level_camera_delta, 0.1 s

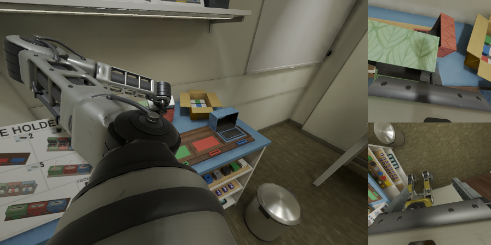R 352 46 -204, 0 100 0, 31 0 -95, 110. L -118 331 565, -20 74 64, 95 -1 30, 3. Base. Head 72 35. Camera 474, 0 58 81, 100 0 0

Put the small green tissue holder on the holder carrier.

R500500500 L537510476499495501498 B500500500
